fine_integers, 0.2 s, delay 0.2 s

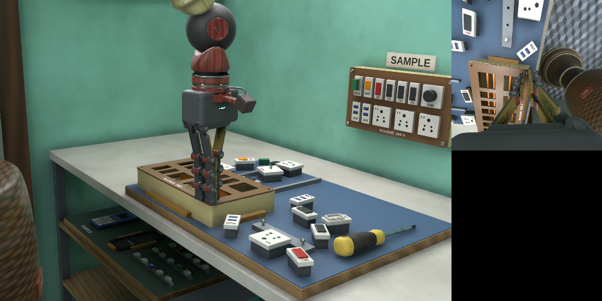R 491 30 84, 1 0 -100, -83 -56 -1, 8. Camera 304 -818 380, 24 94 -25, 97 -24 2
49073,2993,8366,-27672,14767,-77,798

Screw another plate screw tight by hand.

49745,3073,8306,-17166,26250,-47,765
